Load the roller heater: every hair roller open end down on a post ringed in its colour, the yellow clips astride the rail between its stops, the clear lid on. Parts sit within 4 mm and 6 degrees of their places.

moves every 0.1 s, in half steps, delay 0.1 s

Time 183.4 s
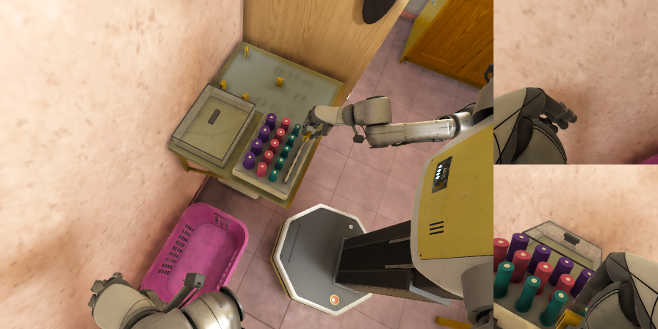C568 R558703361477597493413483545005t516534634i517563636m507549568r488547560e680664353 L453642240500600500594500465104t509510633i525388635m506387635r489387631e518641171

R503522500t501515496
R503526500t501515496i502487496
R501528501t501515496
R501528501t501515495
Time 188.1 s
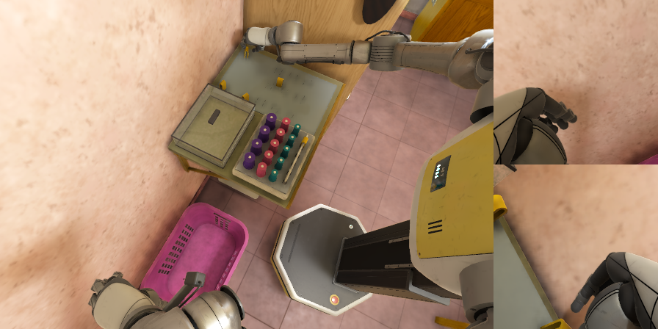C568 R507719472480588543405472513014t515529634i516573636m507547580r489543572e610652402 L453642241500600500594500465104t509510633i525388635m506387635r489387631e518641171

R496526504513496504500
R500520497
R501514496503500500500
hold
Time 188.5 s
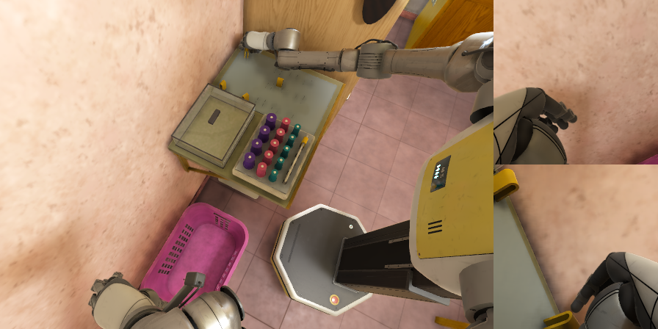C568 R506725475477584550405469508014t515529634i516573636m507547580r489543572e602655397 L454642241500600500594500465104t509510633i525388635m506387635r489387631e518641170

R501502496
hold
hold
hold
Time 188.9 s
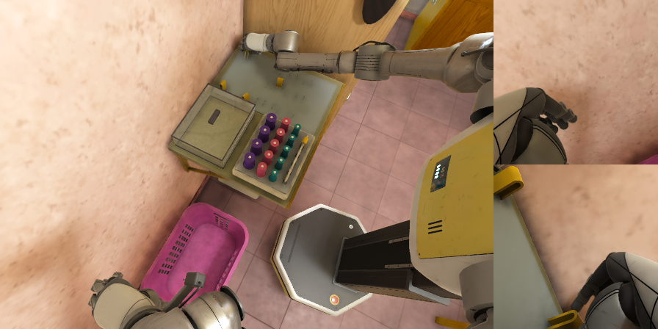C568 R506726475477583550405469508014t515529634i516573636m507547580r489543572e600656396 L454642240500600500594500465104t509510633i525388635m506387635r489387631e518641170

hold
R503496497
hold
R503496497
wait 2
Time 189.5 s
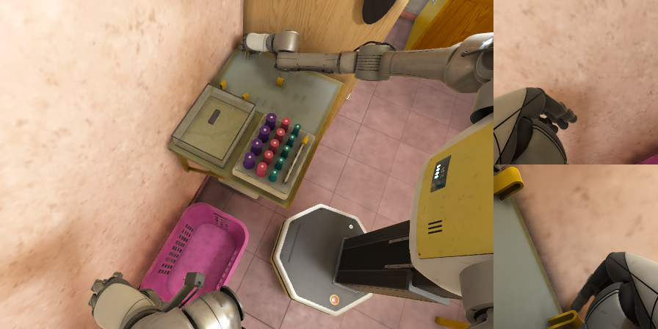C568 R506726475477583550405470508014t515529634i516573636m507547580r489543572e601656396 L454642241500600500594500465104t509510633i525388635m506387635r489387631e518641170

R500498497t500502500i500498500
R500500497t501505500i500495500
R500500497t501505500i500494500
R501500499t501505500i501494500
Rt501505500i501494500
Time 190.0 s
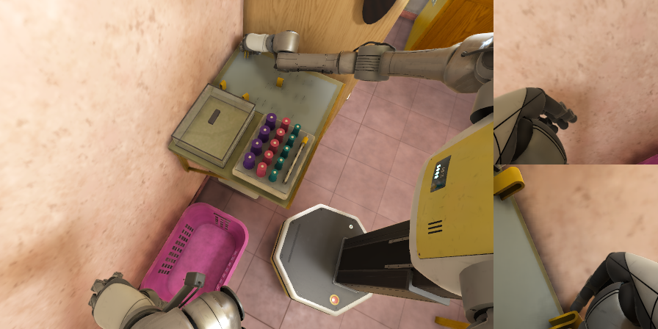C568 R505727475477583550405469508008t516533634i516568636m507547580r489543572e600656396 L454642241500600500594500465104t509510633i525388635m506387635r489387631e518641170

R501498499t500501499i500498499
Rt501505498i501493498m500500499r500500499
Rt501511496i502489496m500500497r500500497
R503490497t501513496i502488496m500500496
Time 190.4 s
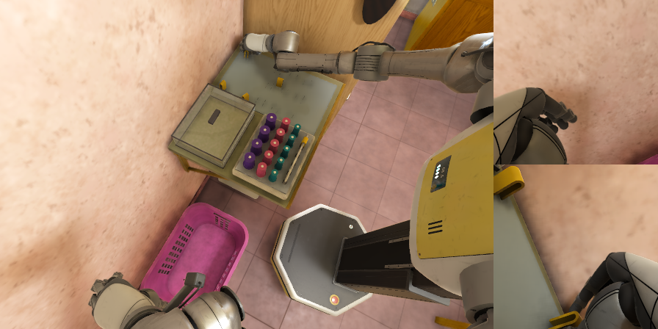C568 R505727475477583550405469508006t516534634i517565636m507547580r489543571e600656396 L454642240500600500594500465104t509510633i525388635m506387635r489387631e518641170

R503482494t501513496r500500497
R505474486500502500500t501513496m500500497r500500497
R509468473500504500500t501513496m500500497r500500497
R518464448500506500500t501512496m500500497r500500497
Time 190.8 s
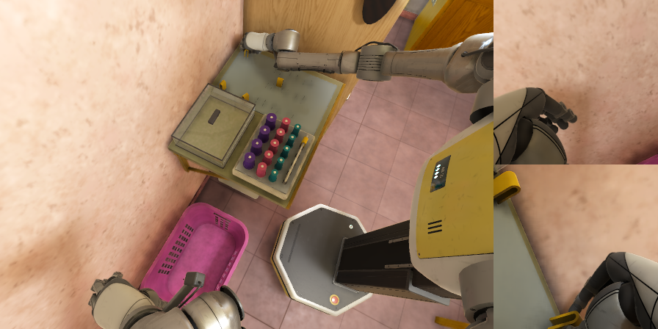C568 R506724474478584550405470509004t516535634i517564635m507547576r489544567e604657396 L453642241500600500594500465104t509510633i525388635m506387635r489387631e518641170

R524458427501508501500t501512496m500500497r500501497
R530458414501508501500t501512496m500500497r500501497
R531462407500508500500t501512497m500500497r500501497
R530466405500508500500
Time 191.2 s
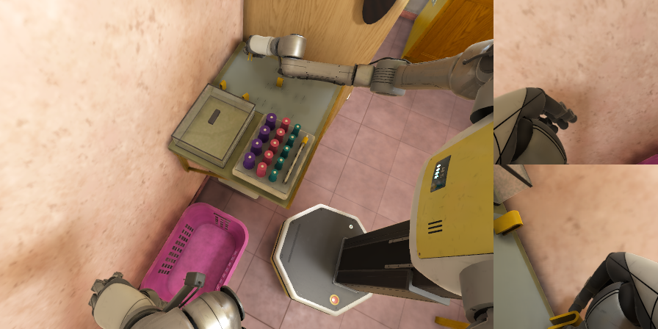C568 R510715459480583552406469514004t516535634i517564635m507547572r489544563e619666388 L454642240500600500594500465104t509510633i525388635m506387635r489387631e518641170

R531468404500508500500t501512497m500501497r500501498
R531472404500506500500
R531474401500506500500
R531474401500508500500
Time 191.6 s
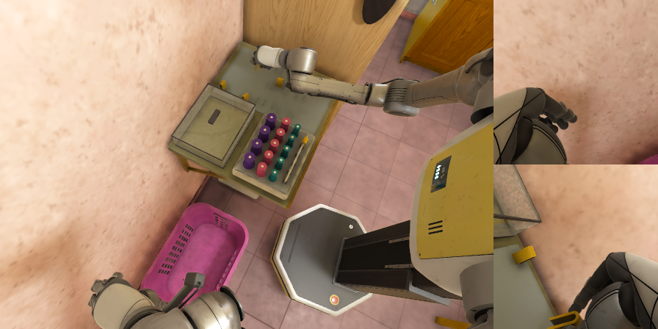C568 R517708439483583553407469519005t516535634i517564635m507548568r489545561e630673375 L453642240500600500594500465104t509510633i525388635m506387635r489387631e518641171

R531476401500508500500
R531478401500506500500e525520431
R531478401500506500500e524516430
R532480400499508499500e519516423
